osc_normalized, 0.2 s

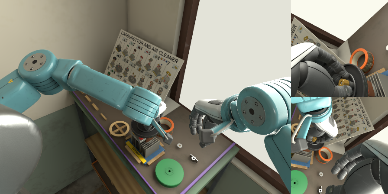R 478 -240 264, 0 0 -100, 76 66 0, 22, tips 15 28 125, 24 65 125, 7 66 126. L 524 -77 164, 5 25 -97, -100 -2 -5, 14, tips 16 -33 124, 24 -61 125, 7 -63 125. Base. Camera 160 -263 620, 67 38 -64, 52 -85 4

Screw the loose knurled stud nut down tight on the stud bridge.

[0.000, 0.000, 0.000, 0.000, 0.000, 0.000, 0.53, 0.000, 0.000, 0.000, 0.000, 0.000, 0.000, 0.000, 0.000, 0.000, -0.008, 0.007, -0.003, -0.002, 0.001, -0.609, 0.92, 0.006, -0.085, -0.026, -0.006, 0.020, -0.012, 0.000, 0.040, -0.013, 0.000, 0.000, 0.000]
